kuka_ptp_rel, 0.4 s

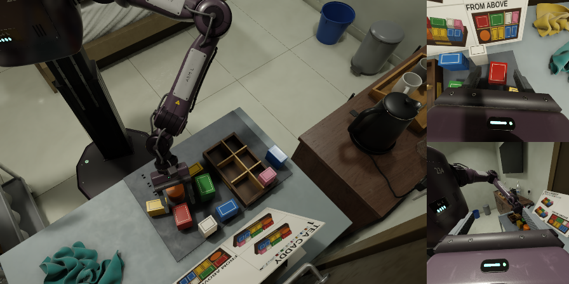R joints 38 97 -55 137 -2 52 -104, 320 -99 476, -8 99 -7, 99 8 -11, 110. L joints 72 59 -116 102 -9 -41 -69, 554 272 129, 68 5 -73, 7 -100 -1, 73. Torso joints 895. Base. Camera 845 272 1015, -46 16 -87, 29 96 2

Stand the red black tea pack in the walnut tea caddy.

R: PTP_REL {A1 -0.02, A2 0.04, A3 -0.04, A4 -0.08, A5 0.06, A6 0.12, A7 0.00}
L: PTP_REL {A1 -1.14, A2 -1.52, A3 -0.47, A4 -1.73, A5 1.81, A6 0.37, A7 -0.55}
